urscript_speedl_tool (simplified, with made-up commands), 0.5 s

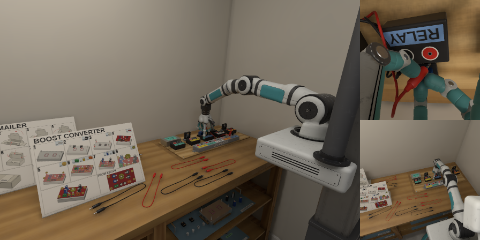R 214 498 1426, 7 98 20, -88 -3 47, 10, tips 0 -13 133, 101 -33 138, 8 11 131, -7 11 131, -101 -33 138. Base. Camera 570, 1 28 96, 100 -4 0

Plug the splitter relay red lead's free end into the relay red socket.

speedl(in_tool([0.005, -0.015, 0.012, -0.08, 0.01, 0.01]), a=5)
rq_move(242)
set_thumb([0.000, 0.000, 0.000])
set_index([0.000, 0.000, 0.000])
set_middle([0.000, 0.000, 0.000])
set_ring([0.000, 0.000, 0.000])
set_little([0.000, 0.000, 0.000])
set_base([0.000, 0.000, 0.000])
